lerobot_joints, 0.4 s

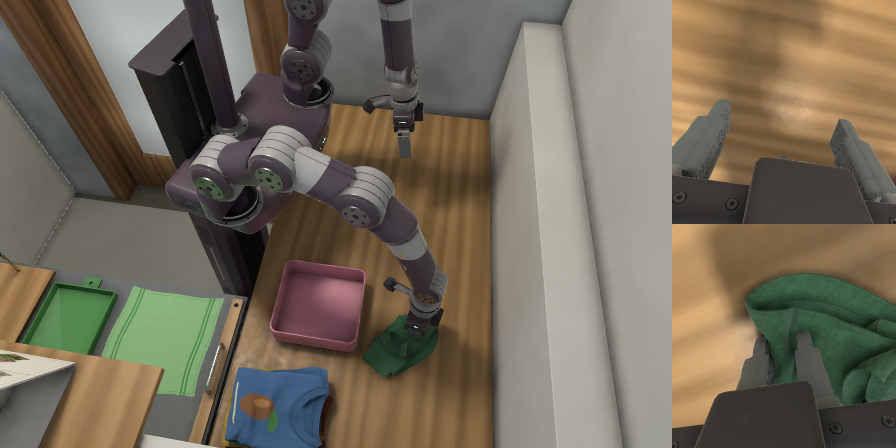R joints -2 59 31 63 -1 27 3, 511 -174 821, 1 -1 -100, -1 -100 1, 23. L joints 10 6 32 132 75 0 -71, 323 236 1004, 18 3 -98, 24 -97 1, 92. Torso joints 798. Base. Camera 525 -672 1957, -23 51 -83, 91 40 -1
{"right_j1.pos": -2.0, "right_j2.pos": 58.6, "right_j3.pos": 31.5, "right_j4.pos": 62.9, "right_j5.pos": -0.8, "right_j6.pos": 26.6, "right_j7.pos": 3.3, "right_grip.pos": 25, "left_j1.pos": 10.0, "left_j2.pos": 6.2, "left_j3.pos": 31.7, "left_j4.pos": 131.6, "left_j5.pos": 74.7, "left_j6.pos": -0.1, "left_j7.pos": -71.0, "left_grip.pos": 97, "t1.pos": 798.5, "forward.pos": 0.0, "left.pos": 0.0, "turn_left.pos": 0.0}

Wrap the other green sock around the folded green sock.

{"right_j1.pos": -1.3, "right_j2.pos": 58.8, "right_j3.pos": 31.7, "right_j4.pos": 62.8, "right_j5.pos": -0.7, "right_j6.pos": 26.1, "right_j7.pos": 2.6, "right_grip.pos": 15, "left_j1.pos": 10.0, "left_j2.pos": 6.3, "left_j3.pos": 31.4, "left_j4.pos": 131.8, "left_j5.pos": 74.7, "left_j6.pos": -0.1, "left_j7.pos": -71.0, "left_grip.pos": 97, "t1.pos": 798.2, "forward.pos": -0.1, "left.pos": 0.0, "turn_left.pos": 0.0}
